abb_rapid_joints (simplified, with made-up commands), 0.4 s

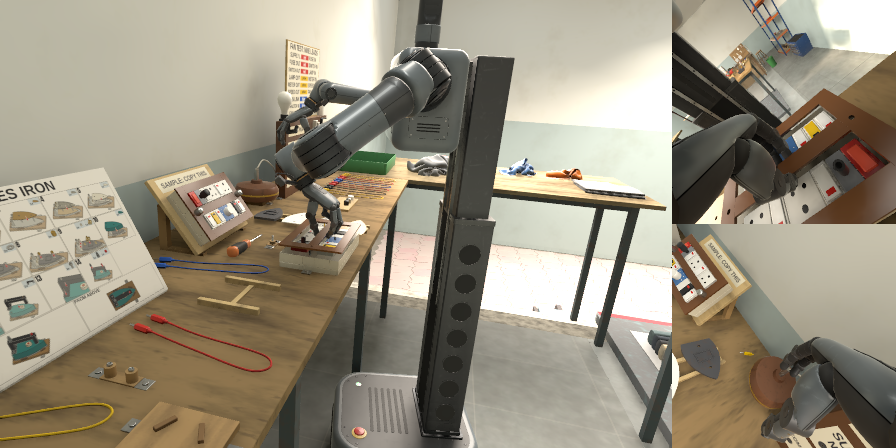R joints -34 71 29 129 70 -59 11, 441 -432 253, 0 0 -100, 98 17 0, 71, tips 16 3 124, 28 91 125, 6 91 125, -13 40 66. L joints 46 41 -74 118 90 -98 -107, 291 71 70, -2 -1 -100, 97 -22 -2, 19, tips 17 -28 123, 25 -64 124, 6 -64 124, -14 -43 56. Torso joints 760. Base. Camera 233 1245 463, 2 -95 -30, -100 -4 6
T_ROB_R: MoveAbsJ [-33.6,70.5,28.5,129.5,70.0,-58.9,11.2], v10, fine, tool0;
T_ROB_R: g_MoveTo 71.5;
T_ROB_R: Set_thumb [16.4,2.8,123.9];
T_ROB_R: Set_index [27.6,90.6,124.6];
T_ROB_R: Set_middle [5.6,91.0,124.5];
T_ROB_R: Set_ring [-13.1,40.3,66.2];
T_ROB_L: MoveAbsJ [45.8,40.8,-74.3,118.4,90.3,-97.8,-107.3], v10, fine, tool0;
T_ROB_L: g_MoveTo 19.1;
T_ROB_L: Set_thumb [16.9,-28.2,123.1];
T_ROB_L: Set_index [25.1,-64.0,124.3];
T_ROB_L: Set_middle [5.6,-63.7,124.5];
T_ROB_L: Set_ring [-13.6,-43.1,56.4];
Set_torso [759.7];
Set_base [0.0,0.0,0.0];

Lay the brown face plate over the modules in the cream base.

T_ROB_R: MoveAbsJ [-33.6,70.5,28.6,129.5,70.1,-58.9,11.2], v10, fine, tool0;
T_ROB_R: Set_thumb [16.5,2.6,123.9];
T_ROB_R: Set_index [27.2,90.8,124.5];
T_ROB_R: Set_middle [5.6,91.2,124.5];
T_ROB_R: Set_ring [-13.2,40.2,66.3];
T_ROB_L: MoveAbsJ [45.8,41.1,-74.1,118.9,90.6,-97.9,-107.0], v10, fine, tool0;
T_ROB_L: g_MoveTo 4.7;
T_ROB_L: Set_thumb [20.0,-52.3,115.0];
T_ROB_L: Set_index [24.1,-51.2,120.3];
T_ROB_L: Set_middle [5.6,-51.2,119.3];
T_ROB_L: Set_ring [-13.5,-43.2,56.4];
